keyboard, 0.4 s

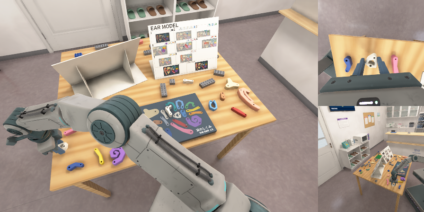R -421 643 244, 1 100 1, -46 0 89, 37. Base. Head 27 54. Camera 698, 0 81 58, 100 0 0

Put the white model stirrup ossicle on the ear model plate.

> d80 r30 w28 k1 q3 x10
